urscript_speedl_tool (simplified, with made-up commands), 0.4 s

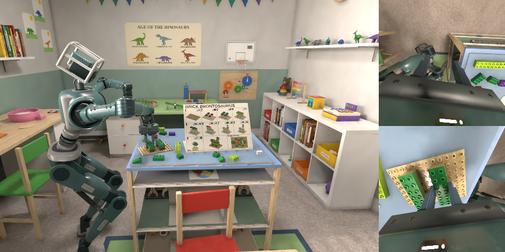R -241 532 1290, 1 100 0, -90 1 -44, 30. L -467 452 1714, -1 100 0, 99 1 -13, 54. Base. Camera 584, 0 31 95, 100 0 0

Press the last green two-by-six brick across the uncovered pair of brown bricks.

right: speedl(in_tool([0.000, 0.000, -0.045, 0.01, 0.01, -0.01]), a=5)
right: rq_move(159)
left: speedl(in_tool([0.000, 0.000, 0.000, 0.00, 0.00, 0.00]), a=5)
left: rq_move(129)
set_base([0.000, 0.000, 0.000])
